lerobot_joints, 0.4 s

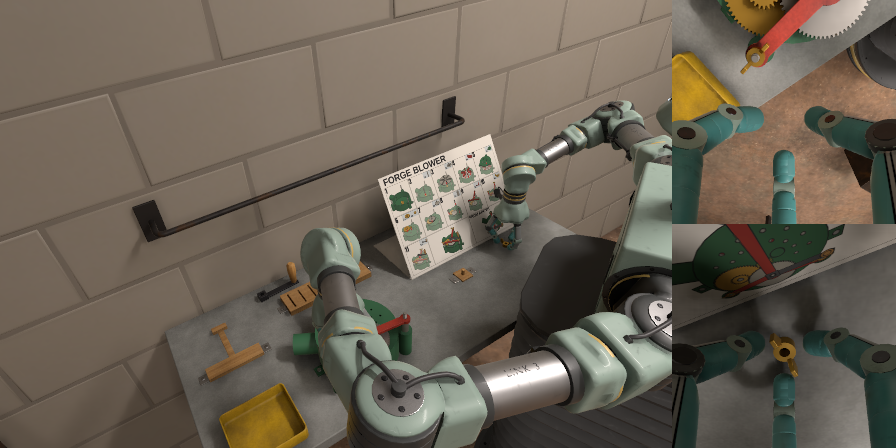R joints 81 71 -104 124 -131 87 15, 362 -352 22, 0 0 -100, -97 -25 0, 34, tips 0 -25 147, 22 12 146, -21 13 146. L joints 105 57 -100 105 -117 110 -109, 472 327 201, 0 0 -100, -50 -87 0, 36, tips 0 26 146, 22 -13 147, -23 -13 147. Torso joints 272. Base. Camera 128 724 876, 51 -62 -59, -81 -57 -10
{"right_j1.pos": 81.1, "right_j2.pos": 70.8, "right_j3.pos": -104.0, "right_j4.pos": 123.5, "right_j5.pos": -130.8, "right_j6.pos": 87.0, "right_j7.pos": 15.4, "right_grip.pos": 24, "right_thumb_x.pos": 0.0, "right_thumb_y.pos": -24.8, "right_thumb_z.pos": 146.5, "right_index_x.pos": 21.8, "right_index_y.pos": 12.2, "right_index_z.pos": 146.2, "right_middle_x.pos": -21.4, "right_middle_y.pos": 12.6, "right_middle_z.pos": 146.4, "left_j1.pos": 105.2, "left_j2.pos": 57.4, "left_j3.pos": -99.9, "left_j4.pos": 104.6, "left_j5.pos": -117.3, "left_j6.pos": 110.4, "left_j7.pos": -109.0, "left_grip.pos": 25, "left_thumb_x.pos": 0.0, "left_thumb_y.pos": 26.1, "left_thumb_z.pos": 146.5, "left_index_x.pos": 22.3, "left_index_y.pos": -13.1, "left_index_z.pos": 146.6, "left_middle_x.pos": -22.6, "left_middle_y.pos": -13.1, "left_middle_z.pos": 146.8, "t1.pos": 272.5, "forward.pos": 0.0, "left.pos": 0.0, "turn_left.pos": 0.0}

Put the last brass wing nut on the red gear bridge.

{"right_j1.pos": 80.0, "right_j2.pos": 70.5, "right_j3.pos": -104.1, "right_j4.pos": 122.9, "right_j5.pos": -131.4, "right_j6.pos": 85.7, "right_j7.pos": 16.0, "right_grip.pos": 23, "right_thumb_x.pos": 0.0, "right_thumb_y.pos": -22.8, "right_thumb_z.pos": 146.5, "right_index_x.pos": 20.5, "right_index_y.pos": 11.7, "right_index_z.pos": 146.3, "right_middle_x.pos": -19.9, "right_middle_y.pos": 11.7, "right_middle_z.pos": 146.3, "left_j1.pos": 105.2, "left_j2.pos": 57.3, "left_j3.pos": -99.9, "left_j4.pos": 104.6, "left_j5.pos": -117.3, "left_j6.pos": 110.4, "left_j7.pos": -109.0, "left_grip.pos": 25, "left_thumb_x.pos": 0.0, "left_thumb_y.pos": 26.4, "left_thumb_z.pos": 146.6, "left_index_x.pos": 21.8, "left_index_y.pos": -12.5, "left_index_z.pos": 145.9, "left_middle_x.pos": -22.3, "left_middle_y.pos": -12.9, "left_middle_z.pos": 147.0, "t1.pos": 272.5, "forward.pos": 0.0, "left.pos": 0.0, "turn_left.pos": 0.0}
